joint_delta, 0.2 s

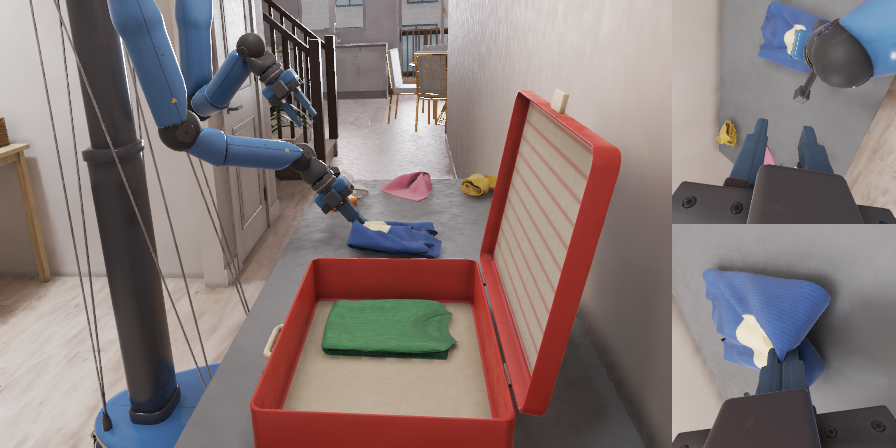R joints -36 5 71 -30 -47 142, 521 2 66, 63 0 -77, -77 1 -63, 5. L joints -38 -15 143 -21 -97 -61, 383 84 329, 59 0 -81, -81 0 -59, 34. Torso joints 842. Base. Camera 654 -1492 574, -12 94 -32, 99 11 -4

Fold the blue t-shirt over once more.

R473474505465508552498
